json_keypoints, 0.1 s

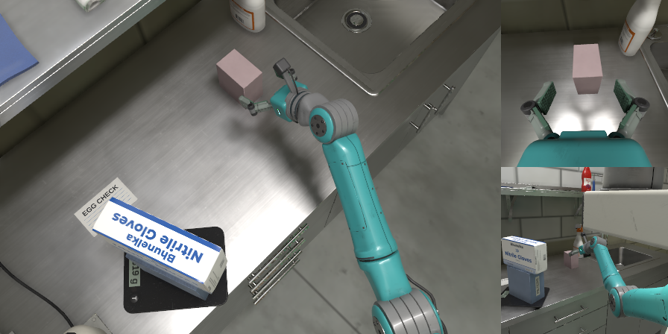R 1194 -324 1025, 88 -1 -47, -1 -100 -1, 96. Camera 766 69 1985, 29 -23 -93, -70 -72 -4
{"arm": {"points": [1088.6, -323.4, 1082.2, 1194.8, -266.0, 1025.9, 1193.7, -382.0, 1025.1]}}

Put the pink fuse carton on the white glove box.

{"arm": {"points": [1090.5, -324.6, 1077.7, 1197.4, -268.7, 1021.1, 1195.0, -384.7, 1020.9]}}
